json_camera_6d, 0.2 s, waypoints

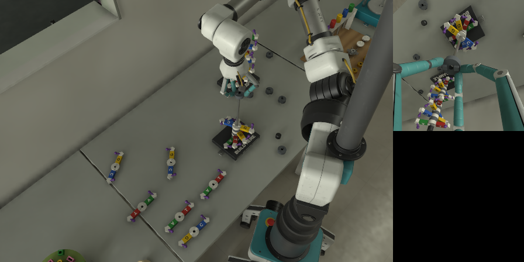R 130 -133 1119, 12 35 93, -95 -22 21, 21, tips 0 -36 200, 6 4 200, -6 3 199. Base. Camera 1936, -6 -54 -84
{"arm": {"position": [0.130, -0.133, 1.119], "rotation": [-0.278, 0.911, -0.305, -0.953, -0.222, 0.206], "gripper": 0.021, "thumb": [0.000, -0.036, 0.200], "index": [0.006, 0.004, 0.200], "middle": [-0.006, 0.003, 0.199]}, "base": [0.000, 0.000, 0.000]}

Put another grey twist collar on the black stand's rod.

{"arm": {"position": [0.131, -0.127, 1.127], "rotation": [-0.277, 0.910, -0.309, -0.953, -0.220, 0.207], "gripper": 0.006, "thumb": [0.000, -0.029, 0.199], "index": [0.003, -0.002, 0.198], "middle": [-0.003, -0.002, 0.197]}, "base": [0.000, 0.000, 0.000]}
